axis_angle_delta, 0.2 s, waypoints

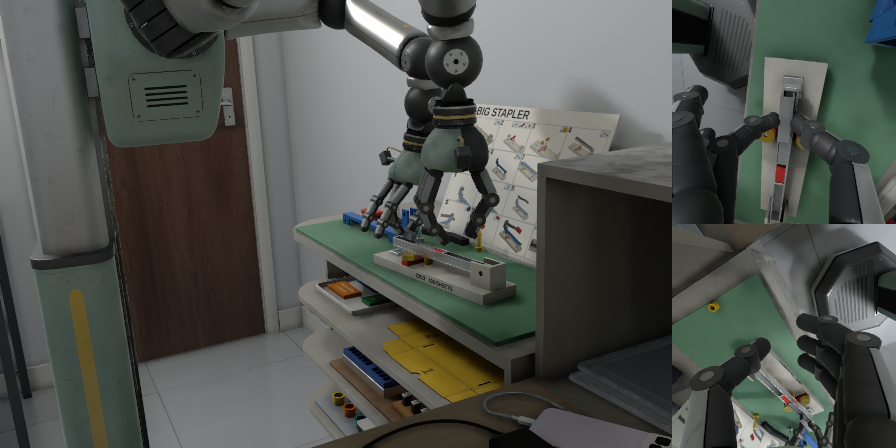R 425 -266 943, -1 0 -100, -97 23 1, 26, tips 0 -23 145, 23 21 147, 0 21 147, -23 21 147. L 461 37 868, -19 4 -98, 94 30 -17, 8, tips 0 15 144, 23 -78 145, 0 -11 146, -23 -79 144. Base. Camera 30 -1125 1203, 24 94 -25, 96 -26 -6

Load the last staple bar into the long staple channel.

right position: 0.0 0.0 0.0; gripper: 2.5; thumb: 0.0 0.0 0.0; index: 0.0 0.0 0.0; middle: 0.0 0.0 0.0; ring: 0.0 0.0 0.0
left position: 0.0 0.1 -0.3; rotation: -0.59 0.79 0.15 0.2; gripper: 0.0; thumb: 0.0 -0.9 -0.3; index: 0.0 -0.1 0.0; middle: 0.0 1.3 -0.6; ring: 0.0 0.0 0.0
base: 0.0 0.0 0.0
